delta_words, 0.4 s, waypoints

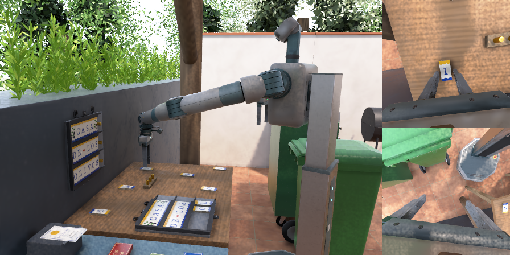R 483 331 2051, 0 100 0, -56 0 -83, 128. L -250 526 1713, 0 100 0, -14 0 -99, 46. Base. Camera 1367, 0 18 98, 100 -1 0

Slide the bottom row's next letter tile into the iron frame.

R right 0 L right 1 down 26 away 3 cw 1 B500500500
